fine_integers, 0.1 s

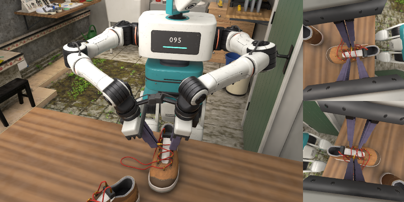R 499 -41 115, -22 40 -89, 97 1 -24, 4. L 499 30 127, -24 -15 -96, -97 -1 24, 25. Base. Camera 1118 31 695, -83 -11 -54, -14 99 1
49851,-4074,11499,-19338,-18516,-1639,376,49931,2992,12716,20477,-19986,-933,2452,0,0,0

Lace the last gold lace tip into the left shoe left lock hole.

49463,-5710,10866,-19073,-18040,-2145,4,49603,1651,12626,20810,-20313,-1687,2452,-5,0,-1
